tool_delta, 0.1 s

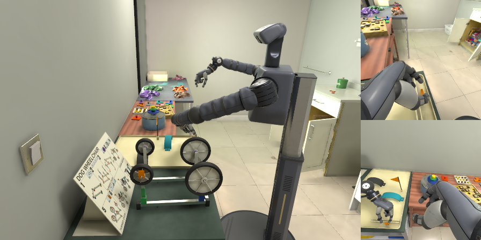R 147 352 1684, -13 87 -48, -96 0 26, 16, tips 15 25 125, 15 69 126, 6 43 74, -10 40 66, -22 39 60. L 108 651 1507, 63 78 5, 8 0 -100, 15, tips 15 -26 124, 15 -68 125, 7 -43 74, -10 -40 66, -21 -39 60. Base. Camera 1523, 0 35 94, 100 -1 0

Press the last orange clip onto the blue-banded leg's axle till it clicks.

R500500500500500500499t500500500i500500500m500499500r500500500l500500500 L496501506500500500501t500499500i500500500m500500500r500500500l500500500
